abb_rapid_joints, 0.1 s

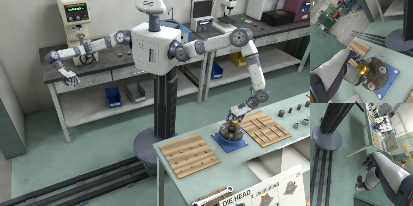R joints 17 65 -5 92 -74 100 76, 439 -421 993, 24 9 -97, -36 93 0, 22, tips 16 21 107, 17 72 108, 7 44 74, -10 40 66, -22 39 60. L joints 9 120 -81 88 6 63 35, 178 616 962, 0 0 -100, -51 86 0, 46, tips 15 -16 124, 24 -77 125, 5 -77 125, -10 -43 56, -22 -41 51. Torso joints 749. Base. Camera 1307 774 1906, -67 -41 -61, -52 85 -1
T_ROB_R: MoveAbsJ [17.0,65.3,-4.6,92.1,-73.9,99.7,76.4], vmax, fine, tool0;
T_ROB_R: g_MoveTo 21.9;
T_ROB_R: Set_thumb [16.1,21.1,106.5];
T_ROB_R: Set_index [16.6,72.3,107.7];
T_ROB_R: Set_middle [6.5,43.7,74.1];
T_ROB_R: Set_ring [-9.9,40.1,66.1];
T_ROB_R: Set_little [-21.7,38.6,59.6];
T_ROB_L: MoveAbsJ [9.3,120.2,-81.0,88.0,6.3,63.2,35.5], vmax, fine, tool0;
T_ROB_L: g_MoveTo 46.1;
T_ROB_L: Set_thumb [14.6,-15.8,124.2];
T_ROB_L: Set_index [24.0,-77.1,125.3];
T_ROB_L: Set_middle [5.0,-76.7,125.3];
T_ROB_L: Set_ring [-10.0,-43.0,56.1];
T_ROB_L: Set_little [-21.8,-41.3,51.0];
Set_torso [749.0];
Set_base [0.0,0.0,0.0];

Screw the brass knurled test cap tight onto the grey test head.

T_ROB_R: g_MoveTo 22.0;
T_ROB_R: Set_thumb [16.2,21.5,107.0];
T_ROB_R: Set_index [16.6,72.9,107.7];
T_ROB_R: Set_middle [6.6,43.8,74.2];
T_ROB_R: Set_ring [-10.0,40.0,66.0];
T_ROB_R: Set_little [-21.4,38.6,59.5];
T_ROB_L: MoveAbsJ [9.3,120.3,-81.1,88.0,6.4,63.1,35.6], vmax, fine, tool0;
T_ROB_L: g_MoveTo 49.7;
T_ROB_L: Set_thumb [14.6,-14.8,124.2];
T_ROB_L: Set_index [23.9,-78.4,125.3];
T_ROB_L: Set_middle [6.0,-78.7,125.3];
T_ROB_L: Set_ring [-10.0,-41.0,60.1];
T_ROB_L: Set_little [-21.8,-40.3,55.0];
